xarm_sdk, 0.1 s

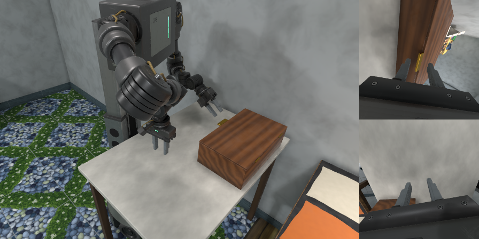R 272 -322 192, 0 0 -100, -97 23 0, 40. L 417 94 160, 77 -33 -55, 51 -22 83, 44. Base. Camera 563 -957 822, -27 78 -57, 94 35 4
right.set_servo_cartesian([271.8, -321.9, 191.8, -179.9, -0.1, -103.1])
right.set_gripper_position(310)
left.set_servo_cartesian([416.6, 93.7, 159.8, 123.5, -0.2, 66.5])
left.set_gripper_position(337)
base.move(0.0, 0.0, 0.0)

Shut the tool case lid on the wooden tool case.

right.set_servo_cartesian([271.9, -322.1, 191.8, -179.9, -0.1, -103.1])
left.set_servo_cartesian([406.8, 101.2, 165.2, 127.8, 0.0, 66.5])
left.set_gripper_position(348)
base.move(-0.1, 0.0, 0.0)
